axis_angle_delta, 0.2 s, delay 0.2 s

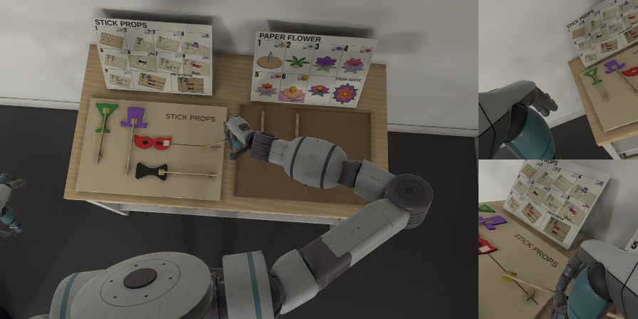R 586 -204 68, -6 29 -96, 99 16 -1, 0, tips 24 47 133, 27 67 135, 8 55 86. L 403 465 271, 0 0 -100, -100 0 0, 119, tips 21 14 152, 30 -130 154, 6 -130 154. Base. Camera 162 -167 1504, 23 -4 -97, -13 -99 1

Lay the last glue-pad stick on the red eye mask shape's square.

right position: 0.9 9.7 -0.3; rotation: 0.00 0.00 -1.00 14.8; thumb: 0.1 0.3 -0.1; index: 0.0 -0.2 0.0; middle: 0.0 0.0 0.0
left position: 0.0 0.0 0.0; rotation: -0.98 -0.20 -0.03 0.1
base: 0.0 0.0 0.0
